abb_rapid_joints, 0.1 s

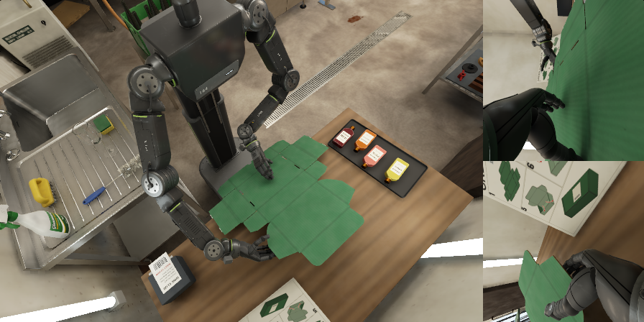R joints 35 34 -43 48 140 -45 30, 624 -220 110, 24 95 18, 70 -5 -71, 60, tips 13 3 105, 18 76 105, 4 76 105, -10 76 102, -23 78 91. L joints 22 21 -91 97 -55 -72 53, 393 -4 14, 72 30 -62, -61 71 -36, 81, tips 9 11 101, 17 -80 106, 3 -90 105, -11 -90 102, -24 -88 86. Torso joints 860. Base. Camera 664 -282 945, -38 21 -90, 65 75 -10
T_ROB_R: MoveAbsJ [35.4,34.3,-43.2,47.6,140.3,-45.1,29.6], vmax, fine, tool0;
T_ROB_R: g_MoveTo 59.8;
T_ROB_R: Set_thumb [12.7,3.3,104.7];
T_ROB_R: Set_index [17.7,75.8,105.5];
T_ROB_R: Set_middle [3.5,75.6,105.3];
T_ROB_R: Set_ring [-10.4,76.5,102.2];
T_ROB_R: Set_little [-22.8,77.5,90.5];
T_ROB_L: MoveAbsJ [21.8,21.4,-91.2,97.0,-55.2,-71.6,53.0], vmax, fine, tool0;
T_ROB_L: g_MoveTo 80.6;
T_ROB_L: Set_thumb [8.7,10.6,101.4];
T_ROB_L: Set_index [17.1,-80.3,106.0];
T_ROB_L: Set_middle [3.3,-89.6,104.9];
T_ROB_L: Set_ring [-10.5,-90.1,102.1];
T_ROB_L: Set_little [-23.7,-87.9,85.7];
Set_torso [859.7];
Set_base [0.0,0.0,0.0];

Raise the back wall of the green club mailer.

T_ROB_R: MoveAbsJ [32.4,37.4,-43.4,58.5,137.2,-39.0,34.2], vmax, fine, tool0;
T_ROB_R: g_MoveTo 59.9;
T_ROB_R: Set_thumb [12.8,3.0,104.6];
T_ROB_R: Set_middle [3.6,75.8,105.3];
T_ROB_R: Set_ring [-10.5,76.2,102.3];
T_ROB_R: Set_little [-22.7,77.4,90.6];
T_ROB_L: MoveAbsJ [21.6,22.5,-87.1,99.6,-45.9,-68.2,47.9], vmax, fine, tool0;
T_ROB_L: g_MoveTo 68.0;
T_ROB_L: Set_thumb [16.9,7.0,102.8];
T_ROB_L: Set_index [18.4,-77.1,106.4];
